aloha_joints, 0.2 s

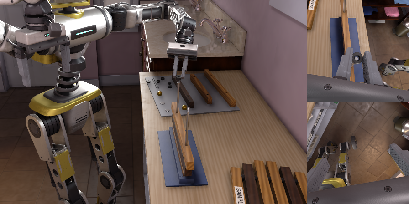R joints -7 124 29 110 -51 95 -147, 336 -322 437, 0 0 -100, 0 -100 0, 110. L joints 78 82 -78 126 -72 49 -27, 393 195 283, 30 -64 -71, -90 -43 1, 19. Torso joints 463. Base. Camera 1054 -799 778, -55 70 -46, 78 62 1
[1.361, 1.430, -1.368, 2.206, -1.265, 0.863, -0.473, 0.17, -0.118, 2.158, 0.513, 1.924, -0.897, 1.664, -2.565, 1.00, 0.463, 0.000, 0.000, 0.000]

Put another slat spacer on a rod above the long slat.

[1.333, 1.430, -1.383, 2.205, -1.285, 0.832, -0.487, 0.12, -0.119, 2.158, 0.513, 1.924, -0.897, 1.664, -2.565, 1.00, 0.463, 0.000, 0.000, 0.000]
